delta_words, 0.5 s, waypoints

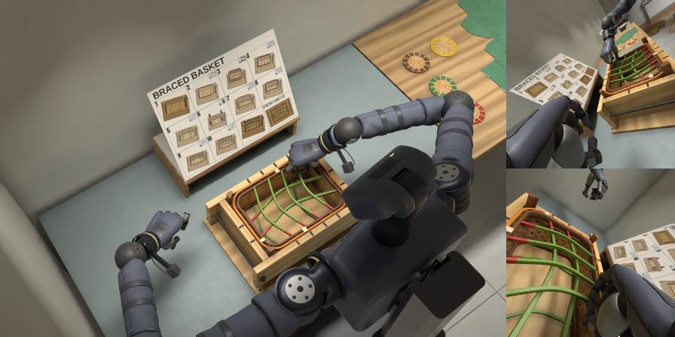R 129 1513 897, -15 99 2, -97 -15 -18, 0, tips 17 37 106, 19 53 108, 7 44 63, -10 42 57, -21 38 54. L -194 1447 671, 15 95 27, -47 31 -83, 8, tips 18 -30 107, 18 -63 108, 6 -43 74, -10 -41 66, -21 -39 59. Base. Camera 2410, 0 86 52, 100 0 0

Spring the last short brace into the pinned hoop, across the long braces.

R right 3 down 5 near 7 tipnear 2 cw 1 tipright 1 open 1t503517489i504483487m500500500r500500500l501500500 L right 0 open 1t500500500i500500500m500499500r500500500l500501499 B500500500
